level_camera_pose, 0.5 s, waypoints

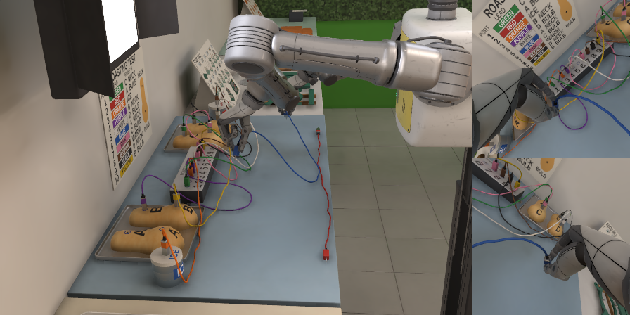R 151 692 1933, -2 99 13, -97 -6 25, 1, tips 17 39 134, 18 63 135, 7 49 67, -11 47 60. L -29 624 1461, 3 100 -4, 96 -4 -28, 1, tips 16 -38 134, 23 -61 135, 7 -48 67, -11 -47 60. Base. Camera 801, -2 41 91, 100 5 0
R538673733498599513403494525001t500500500i500500500m500500500r500500500 L493656615503600496596496472001t500500500i500500500m500500500r500500500 B500500500

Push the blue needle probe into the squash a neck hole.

R530668730490598483405496531000t502521492i503480491 L473650640512594532595498468000t502478492i498521490
